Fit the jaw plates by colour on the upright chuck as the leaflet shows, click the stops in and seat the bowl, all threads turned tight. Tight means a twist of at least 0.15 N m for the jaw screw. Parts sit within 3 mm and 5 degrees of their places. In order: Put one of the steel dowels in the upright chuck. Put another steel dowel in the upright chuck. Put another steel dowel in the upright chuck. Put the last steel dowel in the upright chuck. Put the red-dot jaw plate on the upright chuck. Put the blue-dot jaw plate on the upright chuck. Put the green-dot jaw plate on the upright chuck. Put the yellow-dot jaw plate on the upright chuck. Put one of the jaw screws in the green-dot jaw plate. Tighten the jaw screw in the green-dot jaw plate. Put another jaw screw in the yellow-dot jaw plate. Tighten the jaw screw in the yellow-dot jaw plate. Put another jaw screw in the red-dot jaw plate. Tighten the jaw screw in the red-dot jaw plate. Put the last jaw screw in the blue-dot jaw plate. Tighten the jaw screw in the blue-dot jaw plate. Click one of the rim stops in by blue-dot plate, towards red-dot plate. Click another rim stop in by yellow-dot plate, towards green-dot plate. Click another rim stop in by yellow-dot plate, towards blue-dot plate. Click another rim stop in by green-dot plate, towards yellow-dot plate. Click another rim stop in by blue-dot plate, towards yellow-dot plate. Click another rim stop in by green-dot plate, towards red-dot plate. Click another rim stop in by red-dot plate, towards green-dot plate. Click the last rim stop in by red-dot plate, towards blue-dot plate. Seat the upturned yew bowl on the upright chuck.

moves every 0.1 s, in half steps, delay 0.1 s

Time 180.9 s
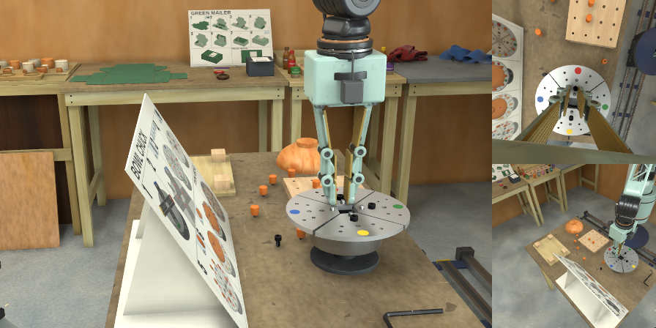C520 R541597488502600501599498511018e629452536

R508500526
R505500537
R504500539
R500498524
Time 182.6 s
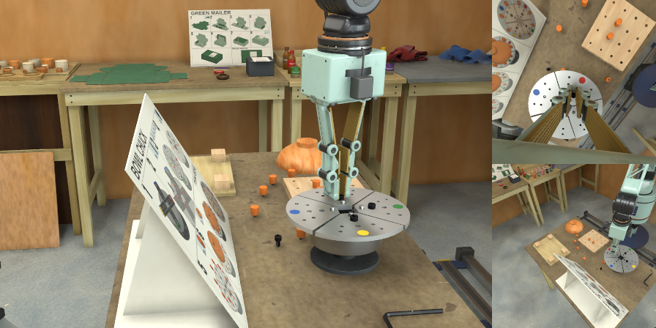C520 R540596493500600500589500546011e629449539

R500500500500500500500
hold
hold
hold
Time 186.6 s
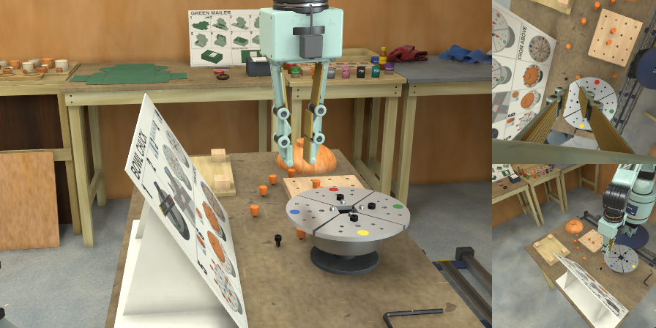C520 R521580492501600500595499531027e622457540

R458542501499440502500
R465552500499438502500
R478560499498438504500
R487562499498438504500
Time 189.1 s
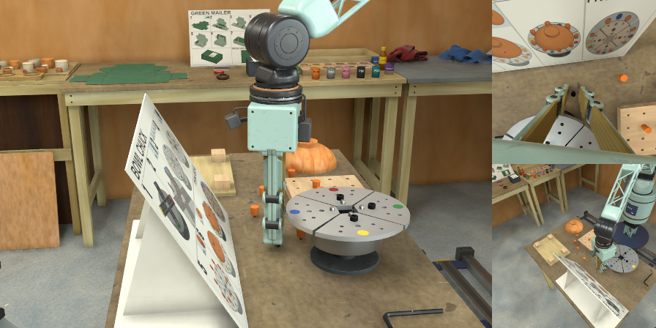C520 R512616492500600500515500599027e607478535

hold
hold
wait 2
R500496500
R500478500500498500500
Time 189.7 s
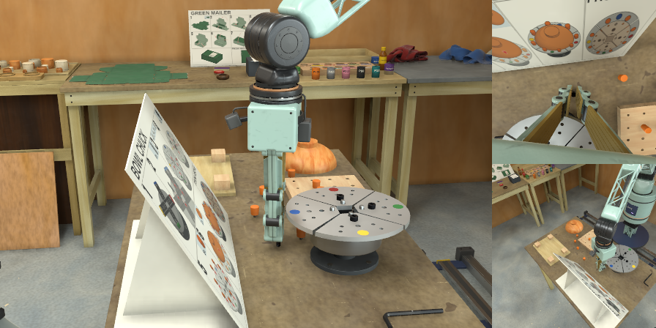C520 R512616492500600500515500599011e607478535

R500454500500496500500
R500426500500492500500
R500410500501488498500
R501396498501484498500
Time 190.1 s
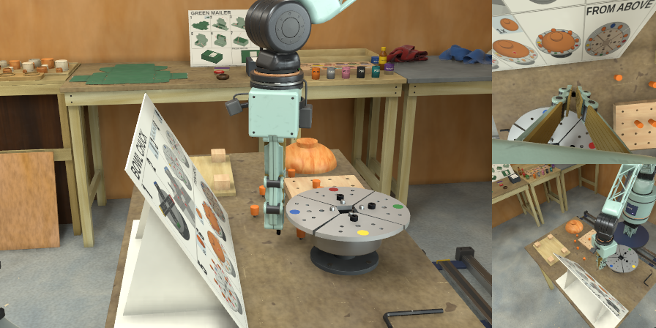C520 R512608492499600499512501599011e610473537

R501388498501480498500
R503382497501480498500
R503384497501480498500
R504384495501478498500
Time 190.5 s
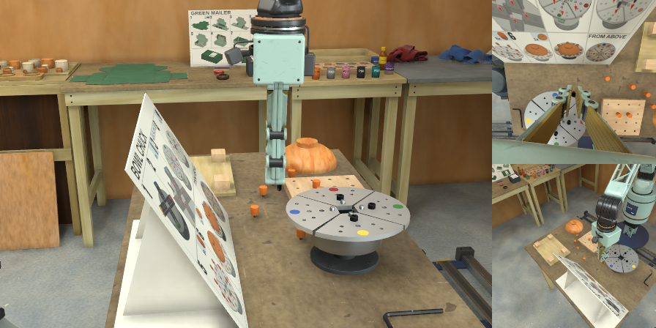C520 R512585491499600499499501600011e615465539

R504384495501476498500
R507384494502476496500
R508386493503476497500
R511384490503476499500
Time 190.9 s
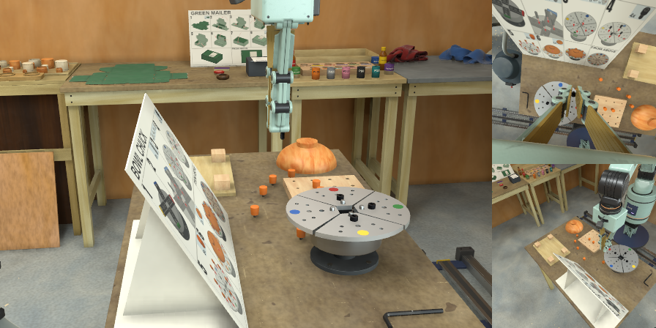C520 R514561490499600499483501599011e620459540

R516384490501474498500
R519394487501476498500
R522406481501478498500
R528428477501482498500
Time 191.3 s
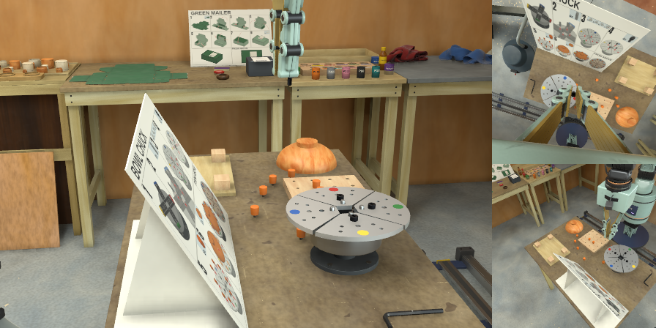C520 R516538488499600500466500594011e624455540

R528452477501486498500
R528480477502488496500
R528500477501490498500
R527528479501490498500
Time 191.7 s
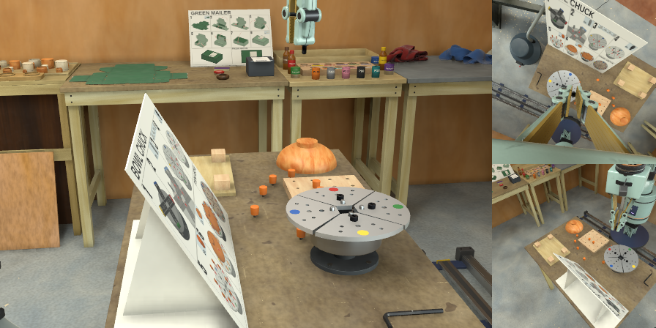C520 R522527484499600500455500590011e627452538

R527552479498486499500
R522580481498482499500
R519598487498478499500
R513610491500478500500
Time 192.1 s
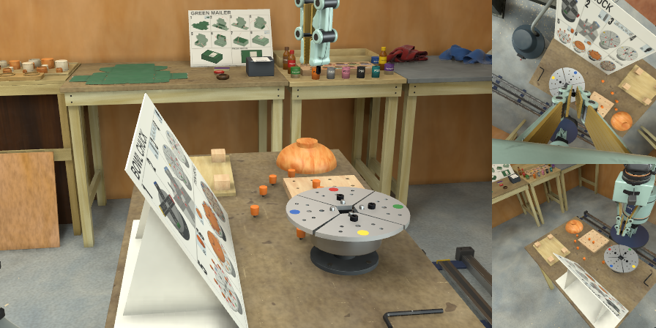C520 R527536479500600500447500585011e630450536

R510614493499478502500
R507616494499478502500
R506616496497478501500
R504614495497480501500
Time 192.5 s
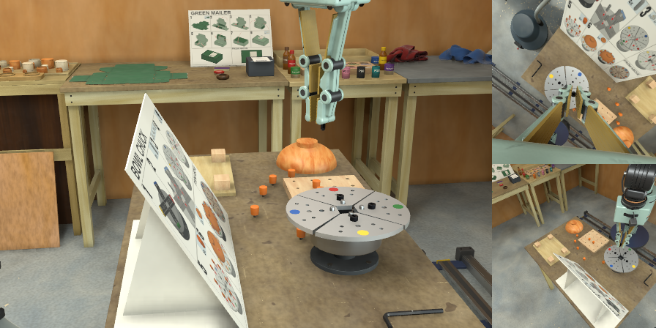C520 R530560478500600501434500575011e630452534

R503608497499482502500
R503594499499484502500
R502576501499488502500
R500554500
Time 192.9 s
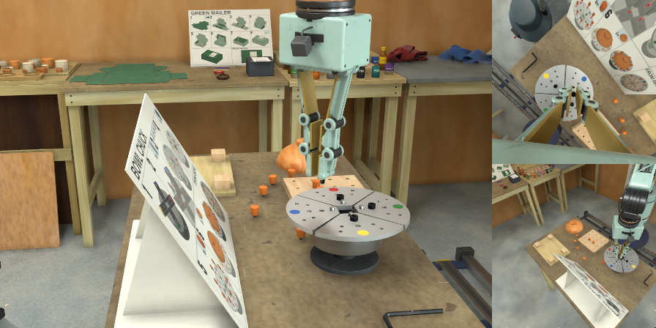C520 R530583477501600501424500565011e626457532

R500538500499496502500
R500518500
hold
hold
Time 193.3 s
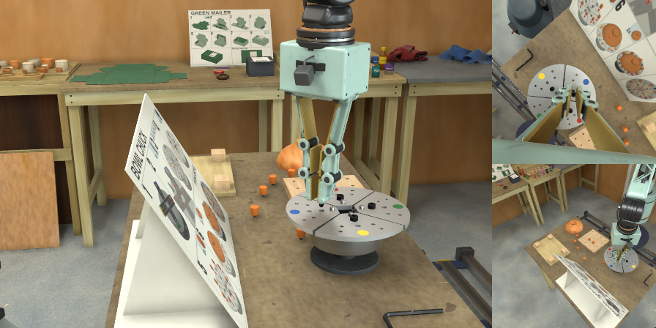C520 R530591477500600500422500563011e624459531

hold
R500502500
R500504500
R500506500
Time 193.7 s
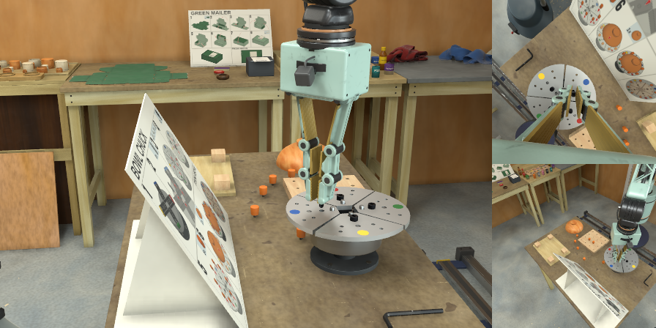C520 R530591477500600500422500563011e624459531

R500506500
R500508500
R500510500
R500512500
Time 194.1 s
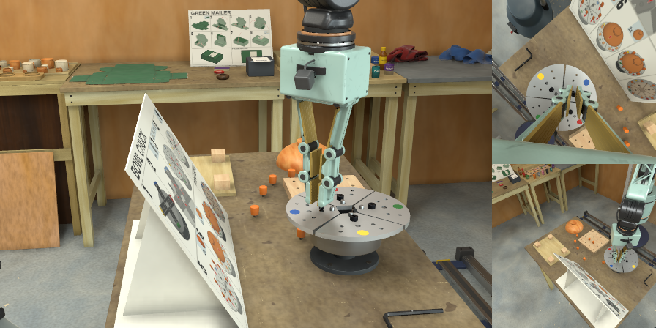C520 R530593477500600500422500563011e624460531

R500510500
R500510500
R500510500
R500508500
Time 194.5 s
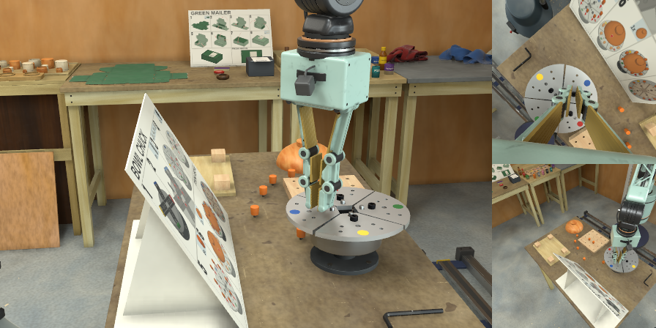C520 R531595477500600500422500563011e624460530

hold
hold
R500504500
R500500500500500500510
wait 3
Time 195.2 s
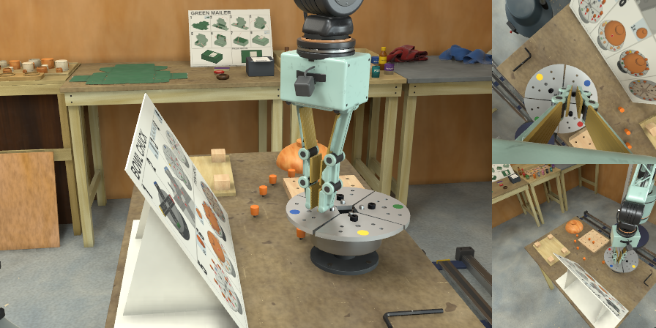C520 R531595477500600500422500563016e623461530

R500498500
R501486503500498500500
R503476503500496500500
R506486507500490500500
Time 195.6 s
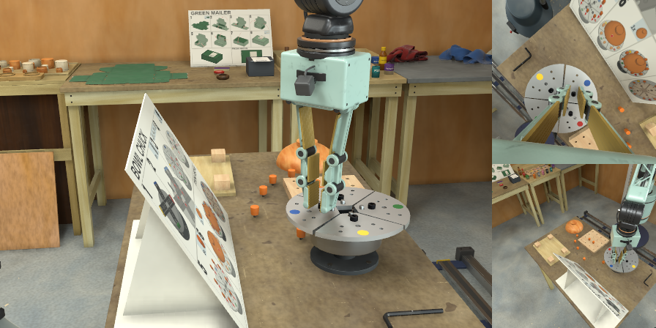C520 R531594477500600500422500562021e624460530

R507508508500486500500
R506520507500488500500
R503514503
hold
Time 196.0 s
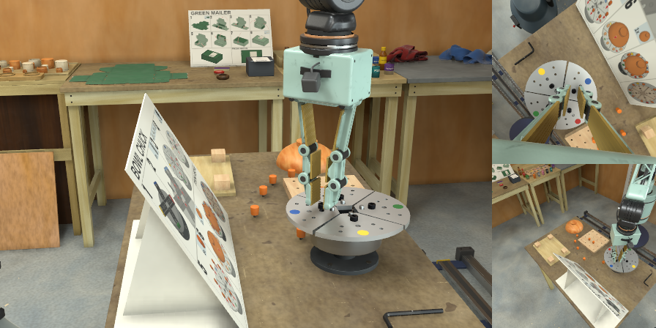C520 R532594479500600500417500556021e625459531

hold
hold
R500500500500500500479
hold
hold
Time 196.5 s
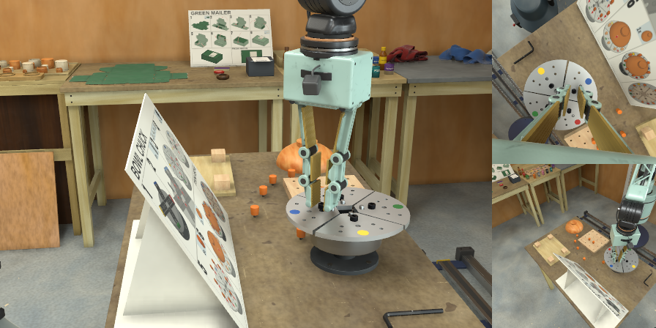C520 R532595479500600500417500556021e624459531

hold
hold
hold
R500500500500506500500
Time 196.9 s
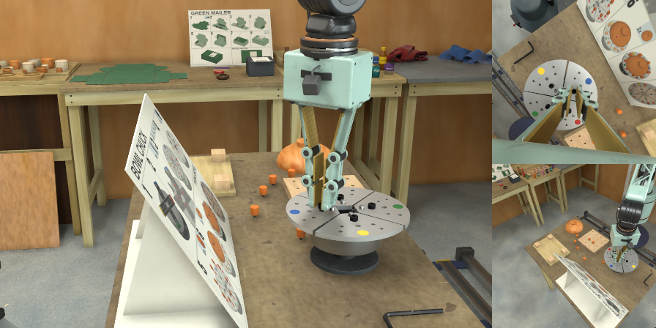C520 R532595479500600500417500556011e624459531

R500500500500534500500
R500500500500566500500
R500500500500584500500
R500500500500586500500
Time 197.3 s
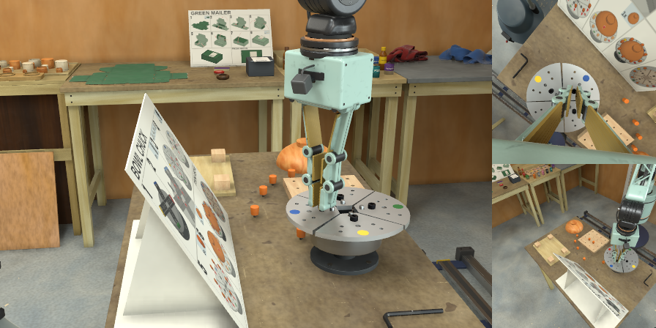C520 R532595479500600500438500579011e624459531

R500500500500586500500
R500500500500570500510
R500500500500538500507
hold
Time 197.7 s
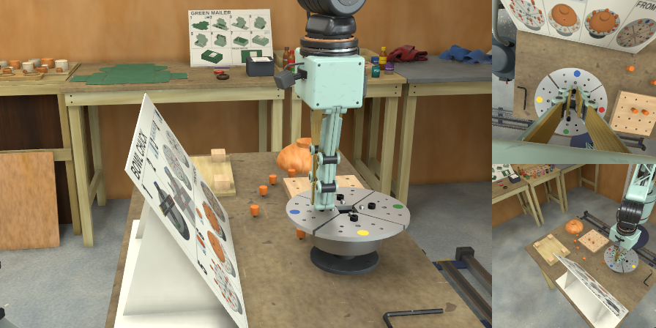C520 R532595479500600500488500599011e624459531

R500500500500500500500
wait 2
R496502500
R487504499
R482508496
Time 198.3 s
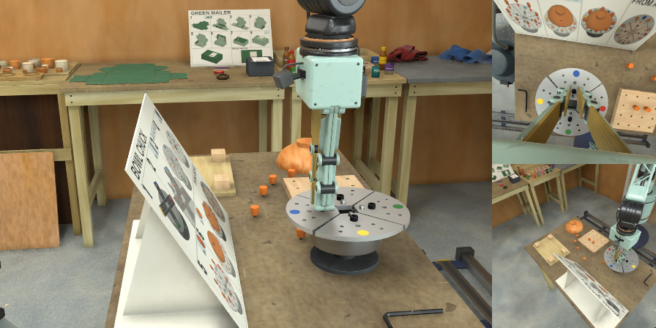C520 R532595479500600500489500599018e624459531

R483508488
R496506485
R515504491
R530502496
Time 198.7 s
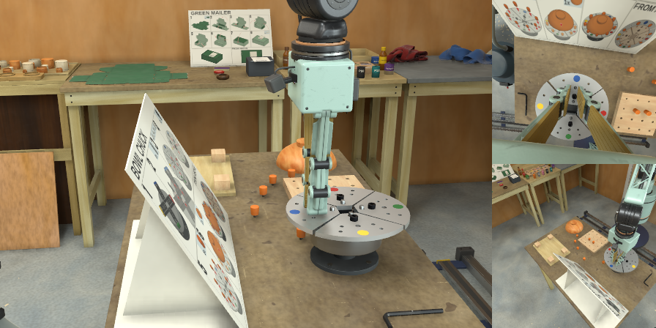C520 R529596477500600501489499599019e622463530

R538500498
R533500504
R517498516
R499498522
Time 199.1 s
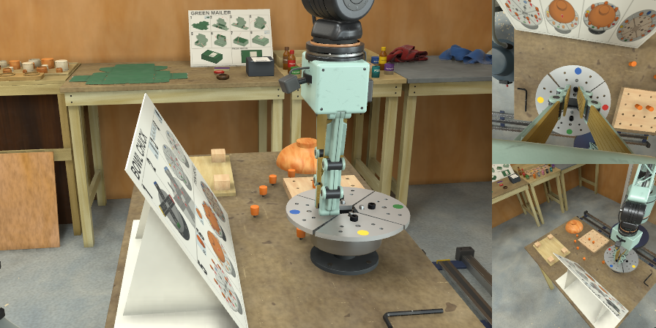C520 R534597478499600501489499599019e626458530

R480500515
R469502506
R462502502
R469502495
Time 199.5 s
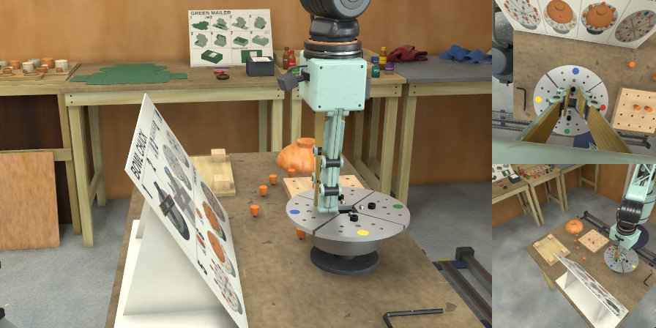C520 R533596480500600500489500599019e624459532

R481502483
R501500478
R520500485
R533498495
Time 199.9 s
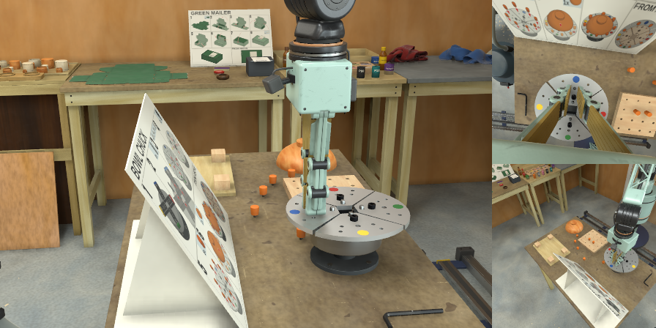C520 R528597478501600500489500599019e621463530

R538498498
R533498504
R519498517
R500498524
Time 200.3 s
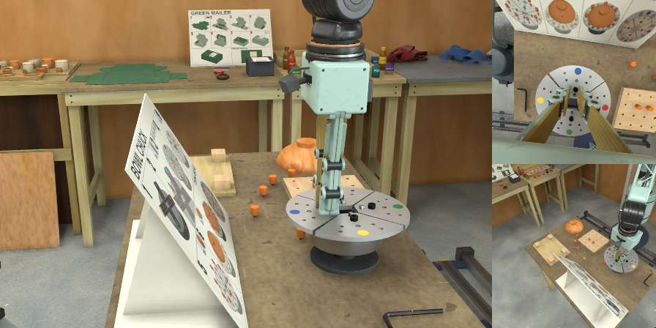C520 R534597478499600501489499599019e626458530

R480498515
R467500505
R462502502
R468502503
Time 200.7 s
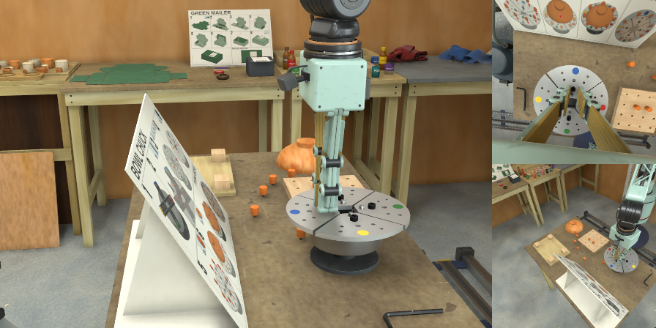C520 R532596480500600500489500599019e624459532

hold
hold
R497500507
hold
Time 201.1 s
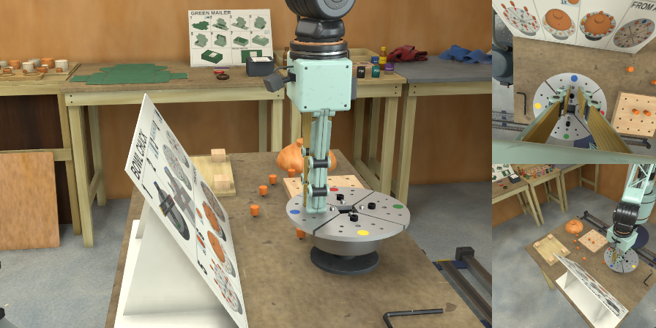C520 R529596479501600499489501599020e622462531

R497502501
R499502487
R507502479
R520502485
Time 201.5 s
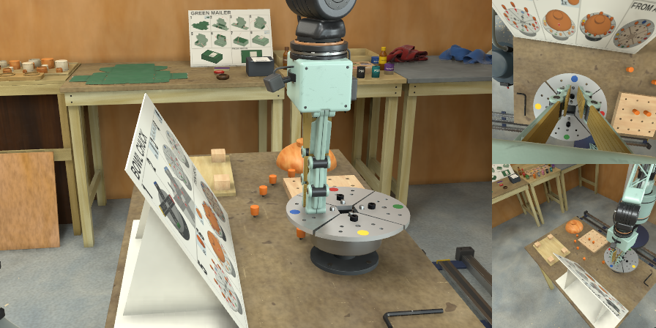C520 R528596479500600500489500599018e622462531

R532500497
R538500499
R533500504
R517500516
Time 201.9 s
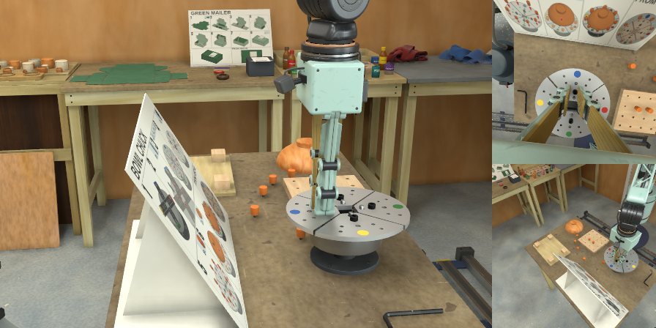C520 R533597478499600501489499599019e625459530

R501500522
R480500515
R469500506
R462502502
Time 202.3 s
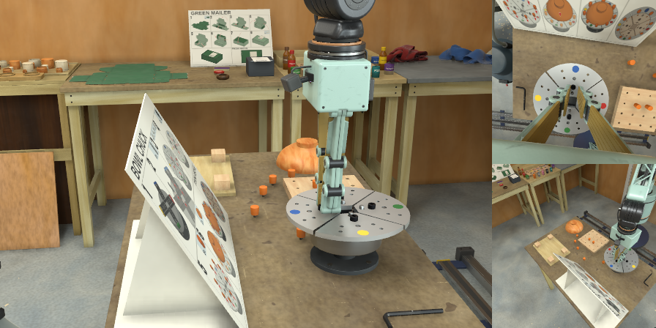C520 R534597480500600500489500599019e625458532

R469500497
R481500483
R501500478
R520500485
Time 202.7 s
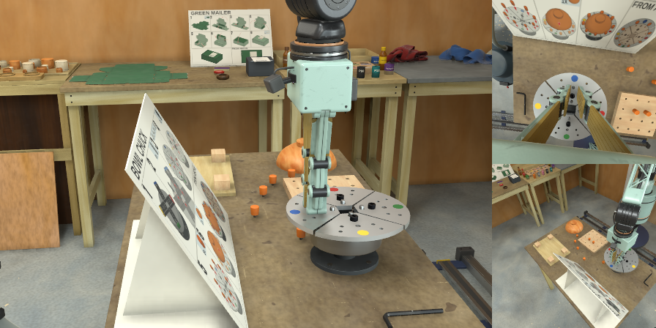C520 R528597479501600500489500599018e621463531

R533500495
R538500498
R533500504
R516500518
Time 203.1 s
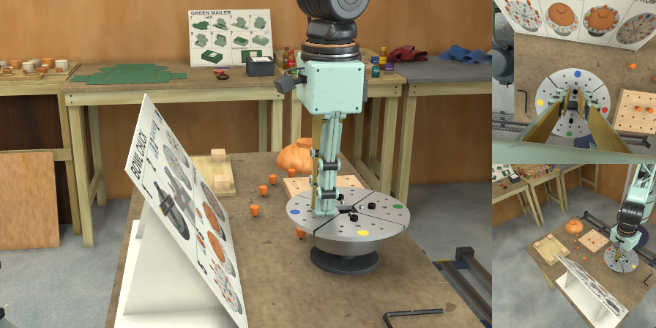C520 R533597478500600500489499599019e625459530

R498500523
R480500515
R470500504
R462502502
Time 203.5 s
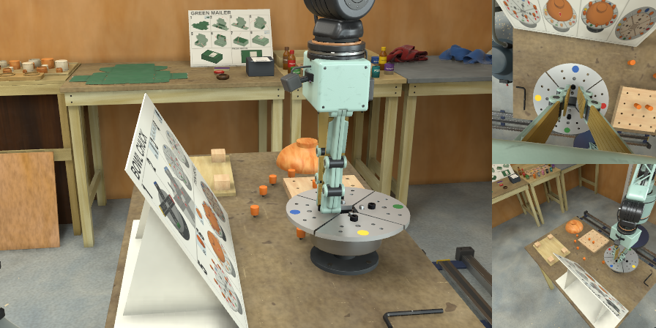C520 R534597480500600500489500599019e625457532

R469502497
R481500483
R501500478
R520500485
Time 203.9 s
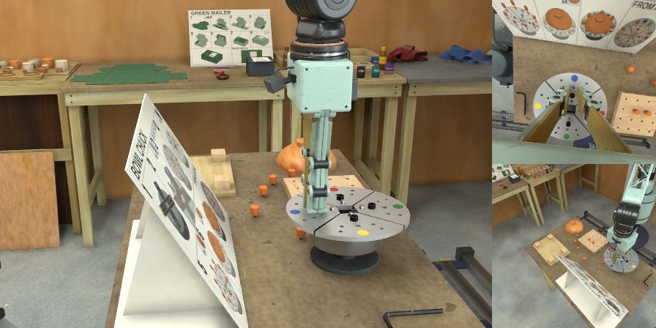C520 R528597479501600500489500599018e621463531

R533500495
R538500498
R533500504
R517500516
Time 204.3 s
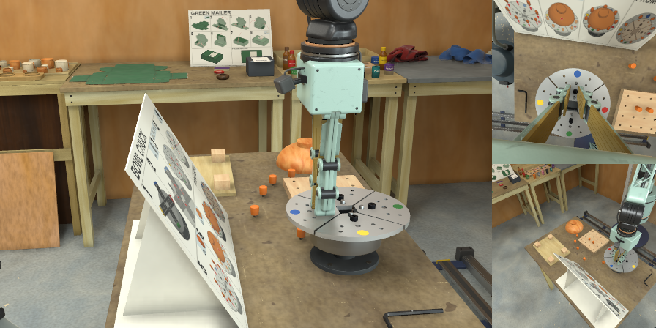C520 R533597478500600501489499599019e625459530

R500500524
R482500516
R470502504
R462502502
